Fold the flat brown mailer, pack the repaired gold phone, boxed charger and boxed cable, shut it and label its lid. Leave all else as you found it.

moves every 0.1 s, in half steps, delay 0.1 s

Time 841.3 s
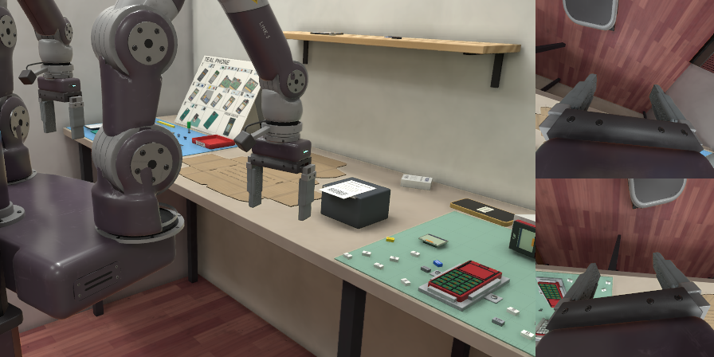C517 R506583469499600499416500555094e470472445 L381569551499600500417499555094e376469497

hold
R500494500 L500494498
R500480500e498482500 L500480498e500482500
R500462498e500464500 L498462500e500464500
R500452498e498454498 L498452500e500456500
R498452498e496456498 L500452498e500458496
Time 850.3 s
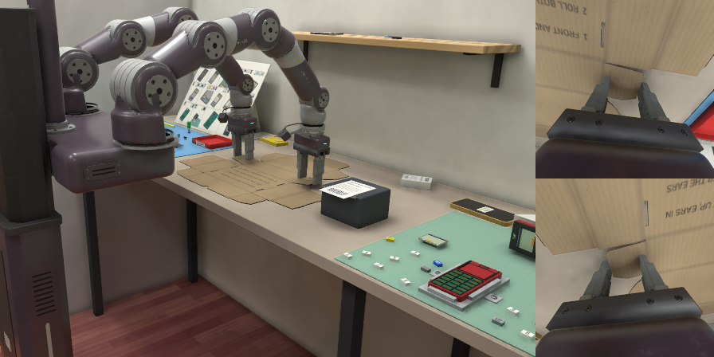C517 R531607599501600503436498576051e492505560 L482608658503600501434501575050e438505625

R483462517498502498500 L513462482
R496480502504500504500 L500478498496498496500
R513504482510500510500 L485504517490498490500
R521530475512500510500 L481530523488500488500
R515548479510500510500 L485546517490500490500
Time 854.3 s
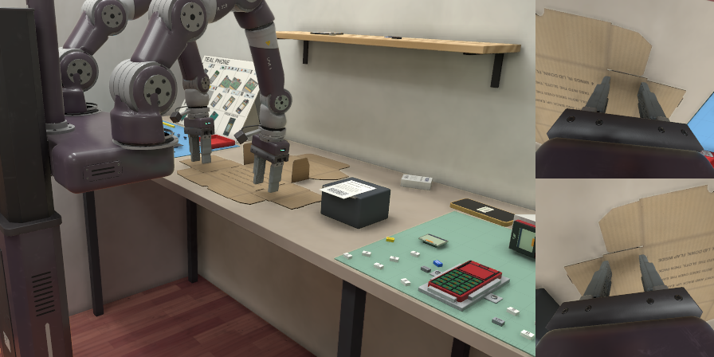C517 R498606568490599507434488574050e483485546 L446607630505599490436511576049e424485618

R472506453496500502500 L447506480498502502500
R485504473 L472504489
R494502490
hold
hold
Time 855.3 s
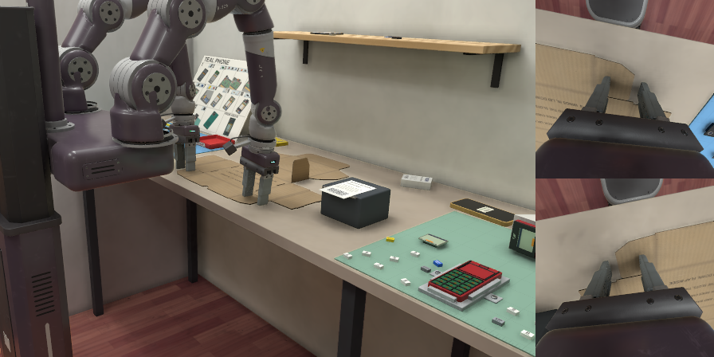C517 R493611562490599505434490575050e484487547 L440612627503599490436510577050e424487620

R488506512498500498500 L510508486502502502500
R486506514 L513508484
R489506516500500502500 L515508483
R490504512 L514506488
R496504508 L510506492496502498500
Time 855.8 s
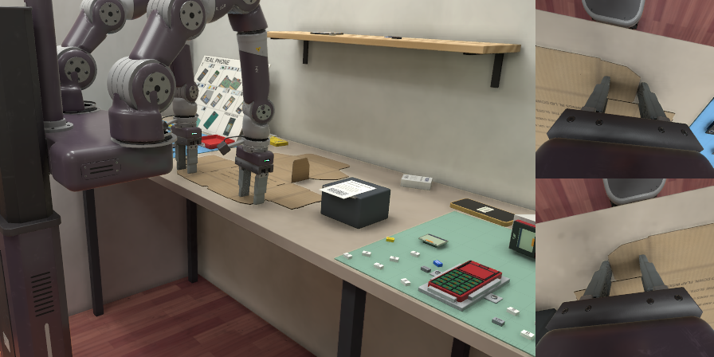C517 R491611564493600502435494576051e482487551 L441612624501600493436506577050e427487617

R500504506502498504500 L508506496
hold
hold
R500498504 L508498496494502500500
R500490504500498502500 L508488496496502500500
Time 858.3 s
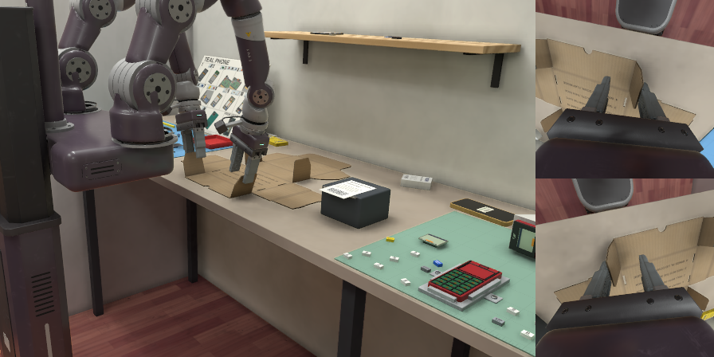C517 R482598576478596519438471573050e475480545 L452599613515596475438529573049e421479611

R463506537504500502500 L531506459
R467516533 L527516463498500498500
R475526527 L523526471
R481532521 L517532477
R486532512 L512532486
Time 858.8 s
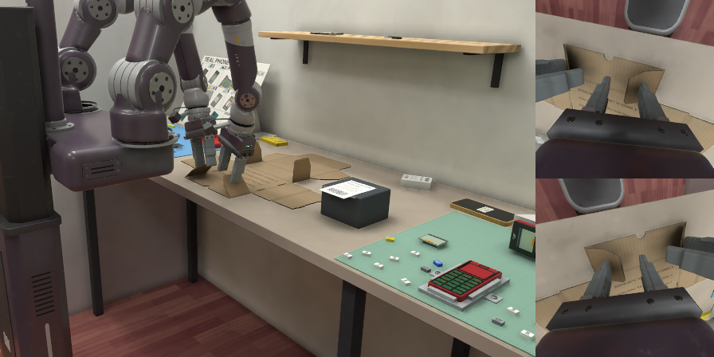C517 R474604585477595521438470572050e472485552 L459605604516595474439530573049e427484607

R490530506 L506530490
R494520502 L502518494
R498504498 L498504498
R506486492494500496500 L492486506504500504500
R515466481490498492500 L483466519510502510500
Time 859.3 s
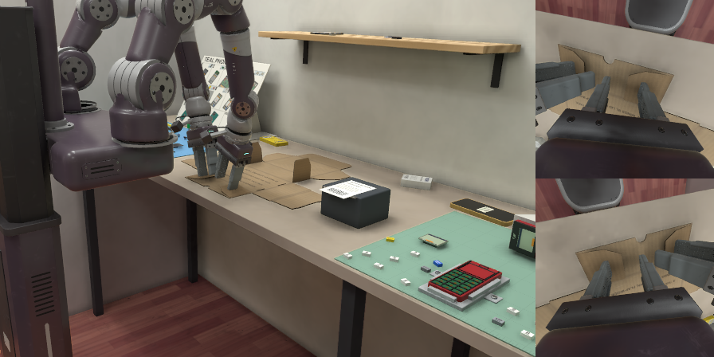C517 R474607585479596519438472573050e472487554 L459607604515596476439528574049e429486607

R531460469486498488500 L473460537514502514500
R547468460484500487500 L468468551516500513500
R567486474486500486500 L484488571516500511500
R584504493490500486500 L507504584514500510500
R594512503494502488500 L519510591510498506500
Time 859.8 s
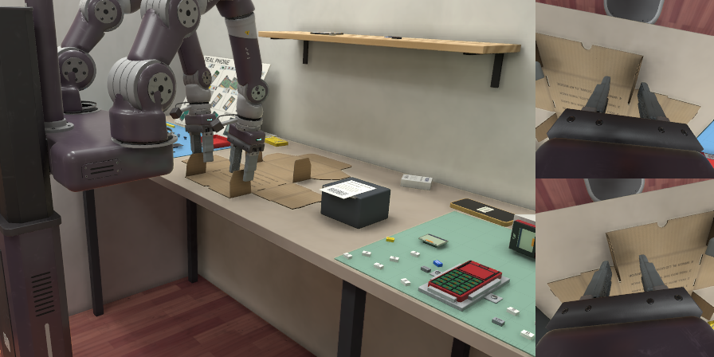C517 R489601579490599507435488575050e476481553 L456602620505599489437512577049e428481611

R594512501496502492500 L517512591508498502500
R583510481500502496500 L497510584506498500500
R573508461 L477508579504498498500
R568508454 L467508575
R570510452502500498500 L465510575500500498500
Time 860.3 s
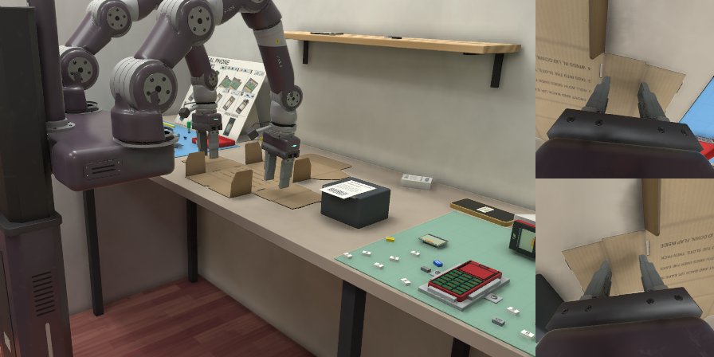C517 R511605573492599507435490576050e488487548 L454605642505600492436510576049e425487623

R570510454 L467512577500500498500
R566510456502502498500 L469510573
R555508462 L472506559502498498500
R539504471 L479504543
R519502483 L487502522
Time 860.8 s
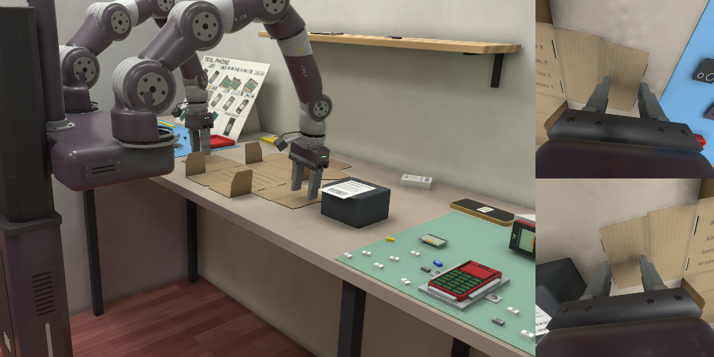C517 R526607563492599509436488576050e497492540 L447608659507599491436511576049e419492633

R506500494 L494500506
hold
hold
R500508500 L504510502500502500500
R502518502500502500500 L508520504
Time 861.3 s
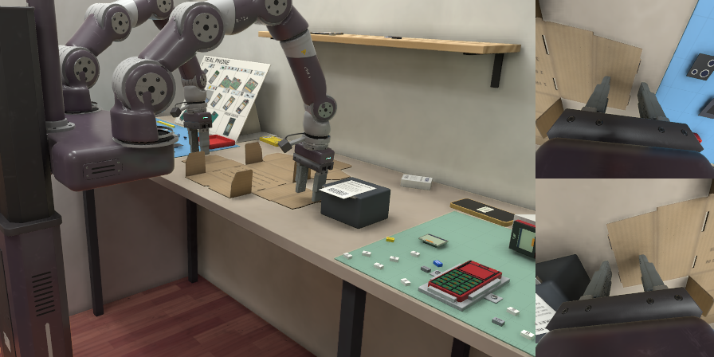C517 R527608563493599508436489576050e498493540 L446609660507599491436511576049e419493634

R502522504 L508520502
R498516504498500498500 L506516496502500502500
R492508506498500496500 L506508490504500502500
R486506510498500496500 L507506484504500502500
R484506515 L509506484
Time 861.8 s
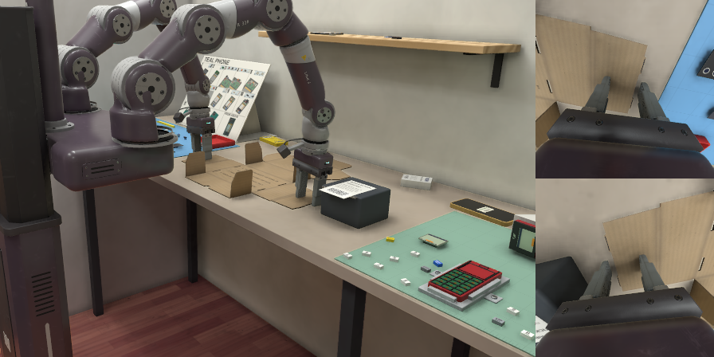C517 R527611564496600506436493577050e498495543 L448612660505600494436508577050e422496634

R486506514 L511504484
R488504512 L510504488498500500500
R492504508502500502500
R492504508
L504504490
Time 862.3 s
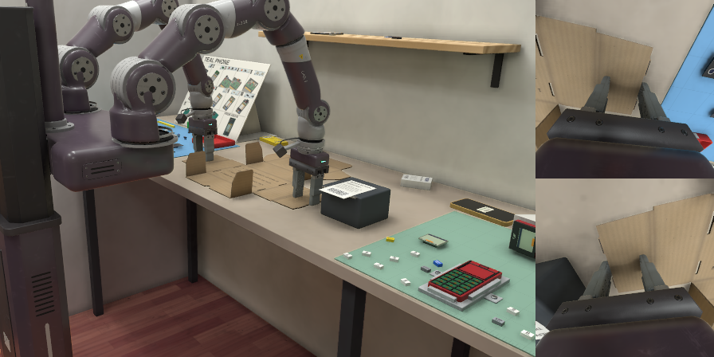C517 R526611565497600504436495577051e497495544 L450612659503600496436505577051e423496632

hold
R492498506 L502498492
R494490504502500502500 L502492494498500498500
R492478506500500500500 L502480492502500500500
R488468506496500496500 L504468488504500504500
R484462511494500496500 L507460482506500506500
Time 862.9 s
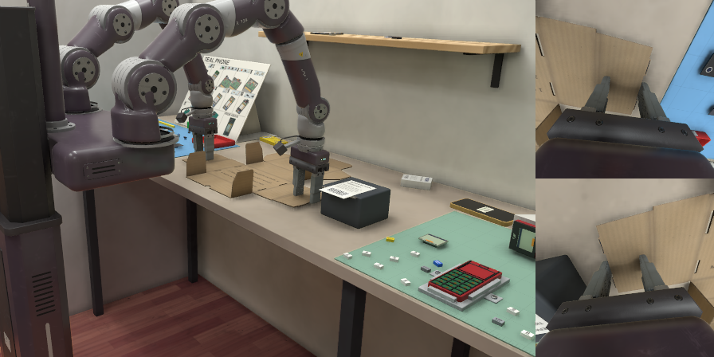C517 R526609566498600503436497577051e495492545 L449610659502600498436503577051e423492630

R481458519494500496500 L513458478506500504500
R477460525 L519462471502500502500
R477466525 L519468473
R496486502508500506500 L502486496492500494500
R519510475512502510500 L481510523488500490500
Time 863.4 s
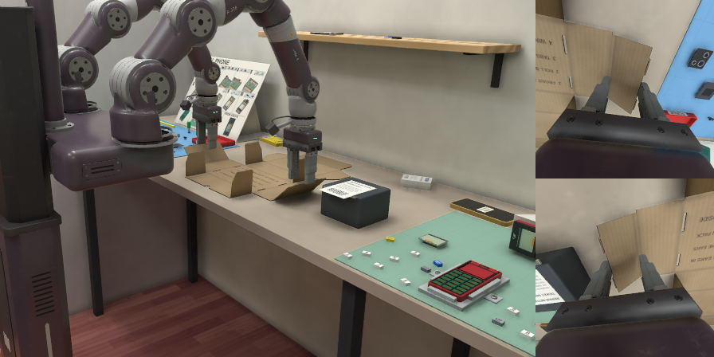C517 R522598570502600498436503576050e489486546 L453599655498600502436497577050e423486625

R529536465512502510500 L473536533488500488500
R525554467512500510500 L475554529488500488500
R511550482510500508500 L484550515490500490500
R498534500508500506500 L498532498494500492500
R486512512508500506500 L509512484494500492500
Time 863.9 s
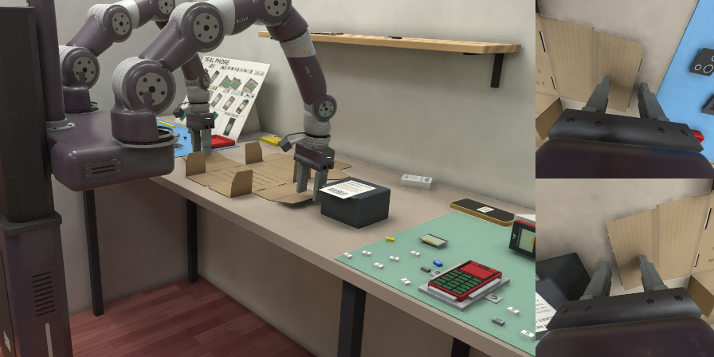C517 R528609563493599508437489577050e499495541 L448611661507599491436511576049e420495635

R481494517510500508500 L515494477492500492500
R481474519512500508500 L515472479490500490500
R483458519512500508500 L515458479490500490500
R473456527510500510500 L521458467490500490500
R465464535508500510500 L529464459490500492500
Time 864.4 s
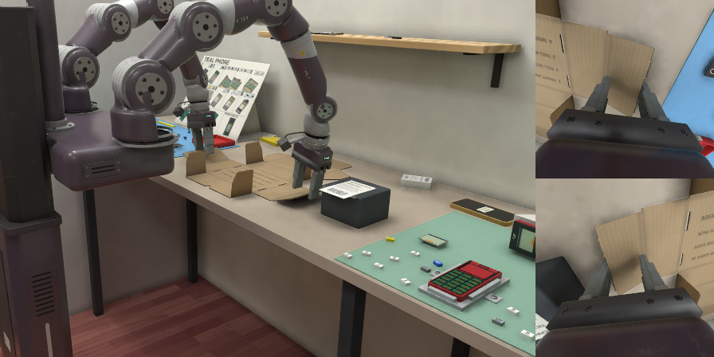C517 R524604568487598517437479575051e496490540 L451605657514598484437521575051e419490633

R458476546 L536476449
R454490552 L540490445
R464492545500500500500 L537492457500500500500
R467496533498500496500 L527498463502500502500
R479500517498500496500 L513502476502500502500
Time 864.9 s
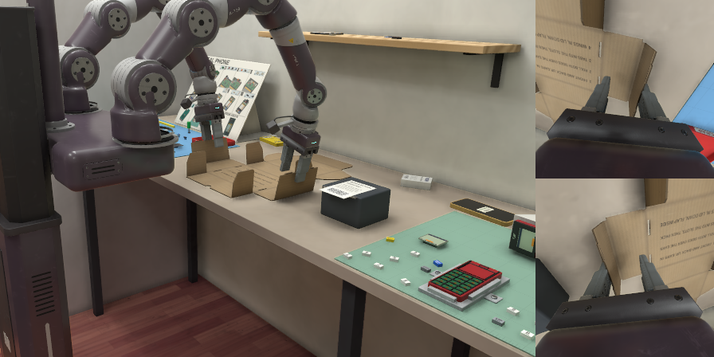C517 R515598579485597518438477575050e490486546 L460599646515597483437523575049e423487625

R494502502496500498488 L500502492504500504488
R508506490492500494500 L488504508508500506500
R517506479490500490462 L481506521510500510460
R525504467492500490500 L473506531510500510462
R529502463494500494500 L469502535508500506500
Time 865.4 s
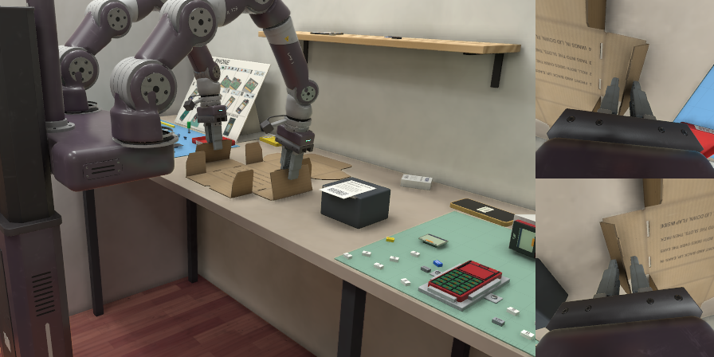C517 R517600576491599510436487576009e489486546 L458600648508599490436513576009e424487625

R515504479498500498500 L481506517
hold
R502504496 L496504502500500500500
hold
hold
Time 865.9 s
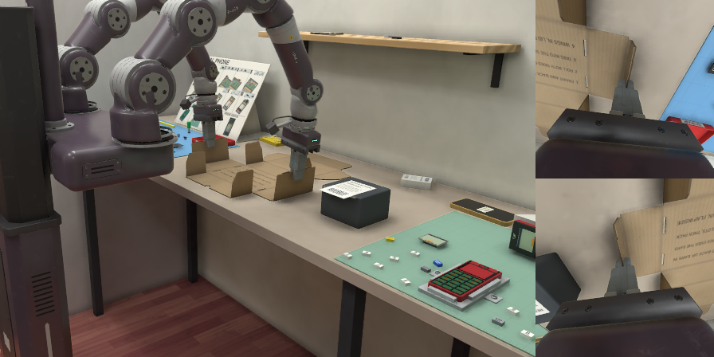C517 R520599573493599509436488576002e490487545 L455600651507599491436511576001e422487626

R500496498 L498498500
R498488500 L500488498
R496474502496502498500 L500474494502500502500
R492462504498502498500 L502462490502500502500
R486454508 L505456484
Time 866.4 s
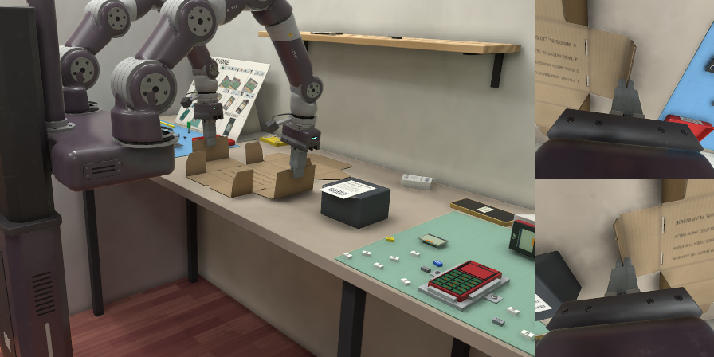C517 R520596573494600507436491576002e488483544 L456597651506600493436509576001e422484623

R482452515500502500500 L511452480500500500500
R477452523500502500500 L519452473500500500500
R471454531498500500500 L523456467500500502500
R465460537496500496500 L527462459504500504500
R461468541494502494500 L530470455508502506500
